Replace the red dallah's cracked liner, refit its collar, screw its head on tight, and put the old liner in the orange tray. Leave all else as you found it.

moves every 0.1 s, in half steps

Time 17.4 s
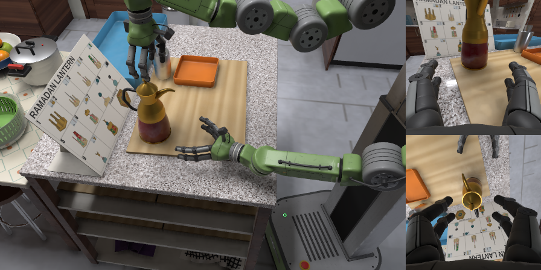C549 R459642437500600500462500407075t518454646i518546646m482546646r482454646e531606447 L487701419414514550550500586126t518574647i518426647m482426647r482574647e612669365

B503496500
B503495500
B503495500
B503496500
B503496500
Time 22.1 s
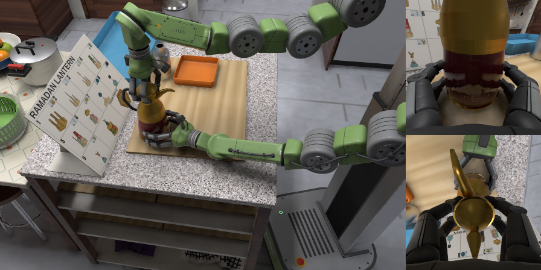C549 R453672441500600500465500406036t519475645i518527645m482526645r482476645e528627451 L455708439414513550551500586100t519558648i518442647m482441647r482559647e578673382

hold
R506496498500486500500
R504496499500470500500
R504494499502450499500
R506494498502434499500
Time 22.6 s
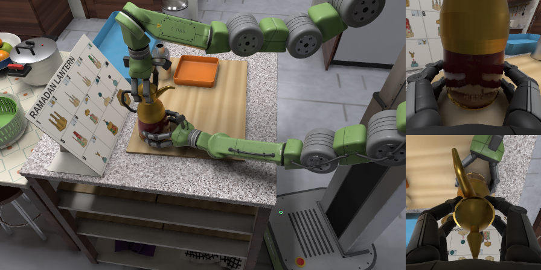C549 R453672441500600500489500401035t519475645i518527645m482526645r482476645e528626451 L455708439414513549550500587100t519558648i518442647m482441647r482559647e578674382

R505494496502414499500
R506494498500398500500
R506494498500390500500
R506494498501390502500
R505494496503392501500e499486496
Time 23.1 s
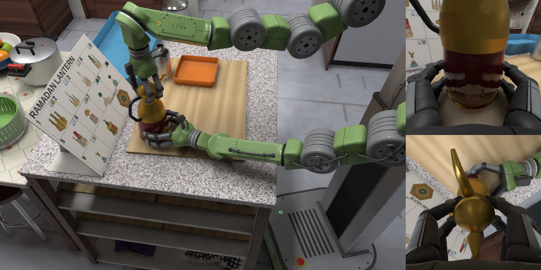C549 R453672441500600499571500430035t519475645i518527645m482526645r482476645e529622451 L455708439414513550550500587100t519558648i518442647m482441647r482559647e578673382

R505494496503392501500e496496495
R505494496501392502500
R503496497501392502500e497500499
R506496498501392502500e495502498
R506494498501392502500e497500497
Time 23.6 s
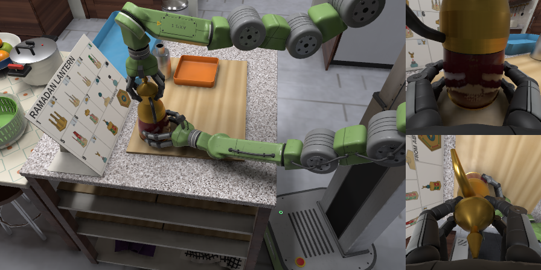C549 R453672441500600500598500518035t519475645i518527645m482526645r482476645e529621451 L455708439414513550550500586100t519558648i518442647m482441647r482559647e578674382

R506496498501392502500e497502499
R506496498501392502500e497502499
R506494498501392502500e497502499
R506494498501392502500e497502499 L504498499499500498500
R506494498499392503500
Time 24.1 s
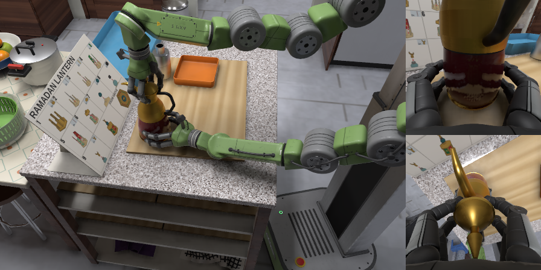C549 R453671441501600501542499591035t519475645i518527645m482526645r482476645e529621451 L455708439414514550550500587100t519558648i518442647m482441647r482559647e578673382

R506494498498392501500e498502501
R506494498498392501500
R506494498498396501500e498498501
R506494498498408501500
R506494498498426501500
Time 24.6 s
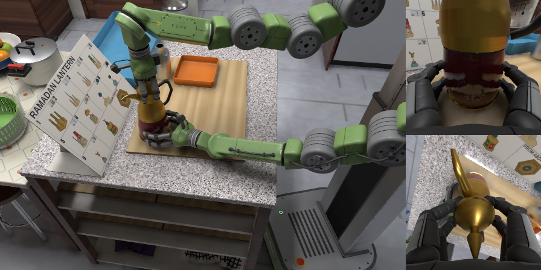C549 R453671441500600501457499590035t519475645i518527645m482526645r482476645e529620451 L456708439414514549550500587100t519558648i518442647m482441647r482559647e578673382

R506494498498456501500
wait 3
Rt500514496i500477492m500478493r500520493
Rt501500500i500499500m500499500r500501500
Rt500499500i500501500m500501500r500499500
Rt500499500i500501500m500501500r500499500
Rt499498500i500501500m500501500r500499500
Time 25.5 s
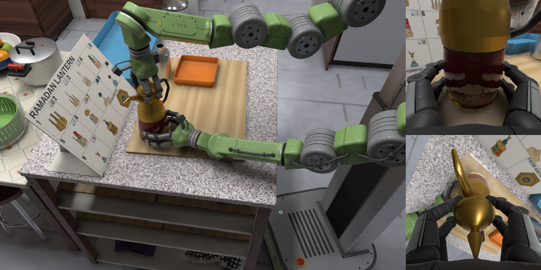C549 R453671441500600500445500584041t519473645i518530646m482529646r482474646e530619451 L456708439414514550550500587100t519558648i518442647m482441647r482559647e578673382

Rt500498500i500501500m500501500r500498500
Rt499490500i500508500m500508500r500489500
Rt500486501i500515500m500515500r500481500
Ri500513500m500514500r500485500
Rt500493501i500507500m500507500r500492500
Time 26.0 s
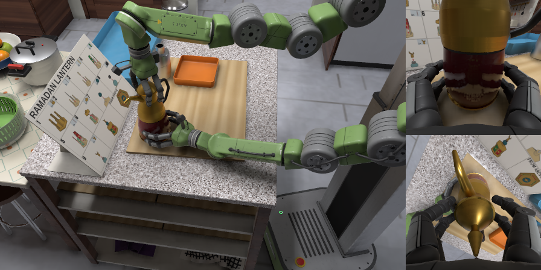C549 R453671441500600500445500584068t519459646i518543646m482543646r482457646e530619451 L456708439414514550550500587100t519558648i518442647m482441647r482559647e578673382

Ri500501500r500499500
hold
R504488500
R504466500
R504446500500508500500
R503434501500524500500
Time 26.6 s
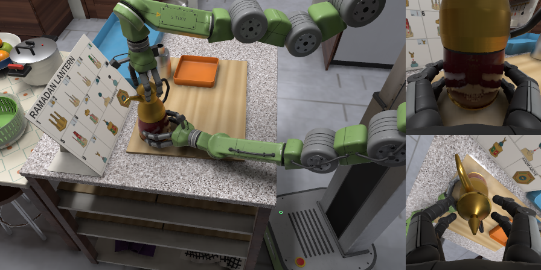C549 R453664441500600500449500586070t519457647i518543646m482544646r482457646e529615451 L456708439414514550550500587100t519558648i518442647m482441647r482559647e578673382

R502444499500550500500
R504470499500582500500
R504494499500602500500
R504498500501610502500
R504498500500610500500
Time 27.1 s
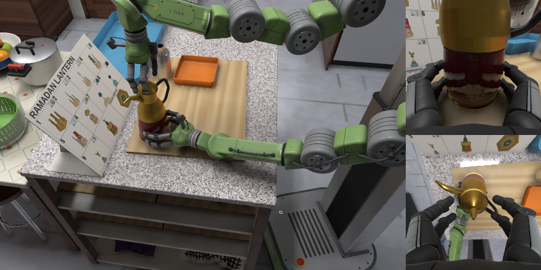C549 R453658441500600500525500597070t519457647i518543646m482544646r482457646e528614451 L456708439414514550550500587100t519558648i518442647m482441647r482559647e578673382

R506498498500610500500
R506498498500610500500e493512498
R506500500500612500500
R504498500500612500500e496502500
R504498500500610500500e497496499
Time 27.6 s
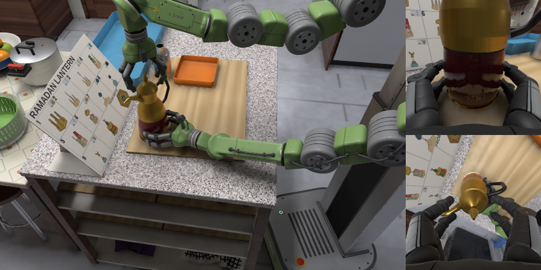C549 R453658441500600500595500532070t519457647i518543646m482544646r482457646e527618451 L456708439414514550550500587100t519558648i518442647m482441647r482559647e578673382

R506496498500610500500
R506498500500612500500e497500499
R504498499500612500500e497494499
R504498499500610500500e497494499
R506498500500610500500e497500499
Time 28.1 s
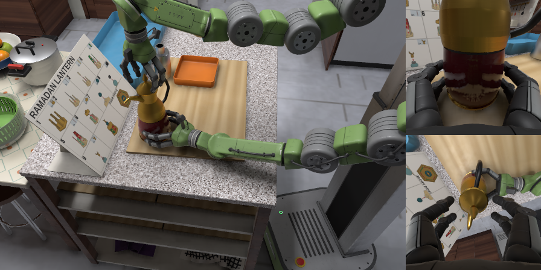C549 R453658441500600500579500439070t519457647i518543646m482544646r482457646e527618451 L456708439414514550550500587100t519558648i518442647m482441647r482559647e578673382

R506498500500612500500e497500499
R506498500500612500500e497498499 Lt500468499i501553492r501442491
R504496499500612500500
R504498499500610500500e496500500
R504498499500610500500e497496499
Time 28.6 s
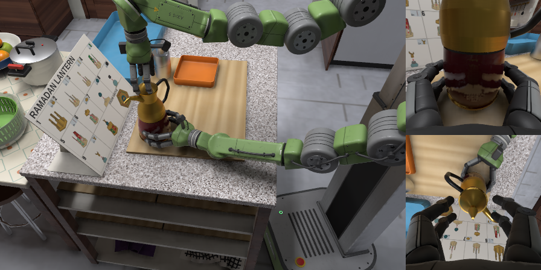C549 R453658441500600500492500400070t519457647i518543646m482544646r482457646e527618451 L456708439414514550550500586100t519558648i518442647m482441647r482559647e578673382

R506498500500610500500e500494500
R506498500500612500500
R506498500500612500500e497500499
R504498499500612500500e497496499
R504496499500610500500e498496501
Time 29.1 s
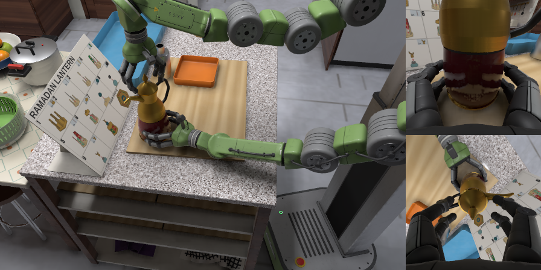C549 R453659441500600500412500452070t519457647i518543646m482544646r482457646e527618451 L456708439414514550550500586100t519558648i518442647m482441647r482559647e578673382

R506498498500610500500e497500499
R506496500501612502500e498502501
R506498500501612502500
R504508499500596500500
R504528499500570500500
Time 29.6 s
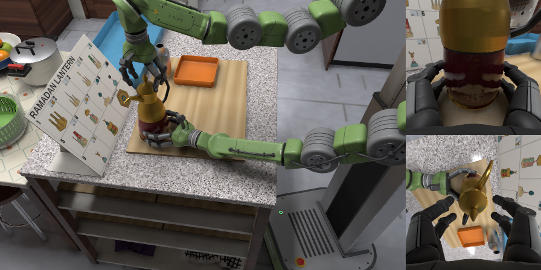C549 R453660441500600500409500541070t519457647i518543646m482544646r482457646e526620451 L456708439414514550550500587100t519558648i518442647m482441647r482559647e578673382

R504542500500540500500
R506548500
R504540500499504503500
R506532500
R506518500500500500500
